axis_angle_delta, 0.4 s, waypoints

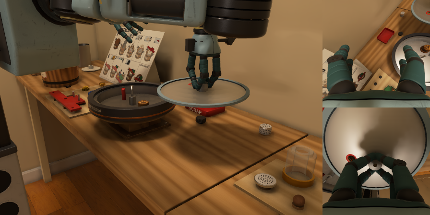R 391 -260 985, 0 1 -100, -32 -95 -1, 0, tips 19 -6 129, 19 3 130, -19 4 131, -19 -8 131. L 485 141 1093, 53 -57 -63, -82 -52 -22, 112, tips 19 66 131, 19 -66 131, -19 -66 131, -19 66 131. Base. Camera -185 -729 1202, 62 69 -36, 74 -67 -2

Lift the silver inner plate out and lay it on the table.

right position: 0.7 -3.7 -10.0; rotation: -0.14 -0.09 -0.99 3.5; thumb: -0.1 0.5 -0.2; index: 0.0 -1.2 -0.6; middle: 0.0 -1.2 -0.6; ring: 0.0 1.2 -0.6
left position: 0.0 0.0 0.0; rotation: 0.55 -0.61 0.57 0.1
